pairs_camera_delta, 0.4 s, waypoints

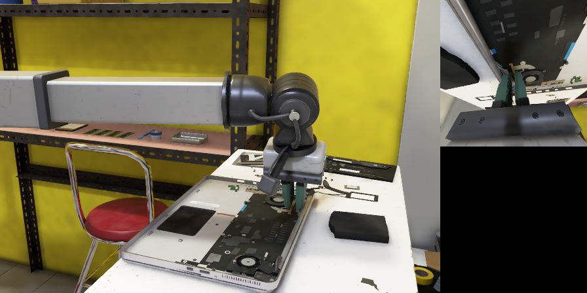R 130 87 754, 9 85 52, -94 -10 33, 9. Camera 324, 1 -96 -28

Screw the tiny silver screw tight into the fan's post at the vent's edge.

position x=-11 y=-1 z=-1 rotation rx=+0.1 ry=-48.6 rz=-14.4 grip=+1
